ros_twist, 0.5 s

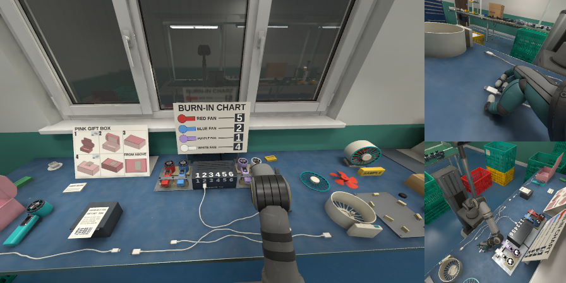R 427 -214 0, 9 -57 -82, -99 -16 0, 12, tips 14 22 91, 14 57 92, 5 37 62. Base. Camera 29 155 617, 85 -4 -53, -4 -100 0

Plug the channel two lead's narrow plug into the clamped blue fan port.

twist: {linear: {x: 0.000, y: -0.001, z: -0.003}, angular: {x: 0.00, y: 0.00, z: 0.00}}
gripper: {position: 0.007}
thumb: {thumb_x: 0.001, thumb_y: 0.008, thumb_z: -0.002}
index: {index_x: 0.002, index_y: -0.009, index_z: -0.001}
middle: {middle_x: 0.000, middle_y: 0.000, middle_z: 0.000}
cmd_vel: {linear: {x: 0.000, y: 0.000}, angular: {z: 0.000}}
